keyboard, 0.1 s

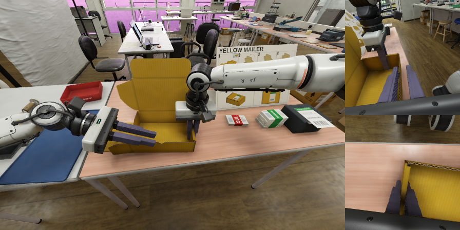R 77 418 308, 1 100 1, -100 1 -1, 9. L -66 324 228, 92 40 2, 2 1 -100, 20. Base. Head 0 44. Camera 1240, 0 70 72, 100 0 0

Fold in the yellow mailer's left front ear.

R> x8 L> a21 s13 j1 z40
